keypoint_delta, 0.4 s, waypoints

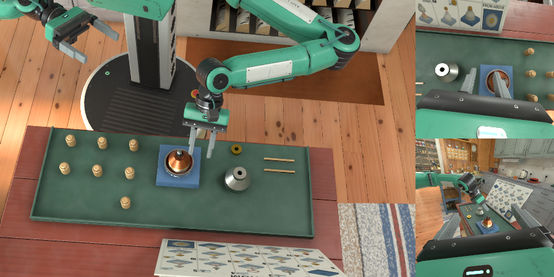R -203 916 750, 83 7 -55, -52 -25 -82, 110. L 59 1085 557, -10 82 -57, -99 -1 17, 36. Base. Camera 1233, 6 88 48, 100 -7 0

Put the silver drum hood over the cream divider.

R500500500501500500501500500 L568533481521502481557501517 B500500500
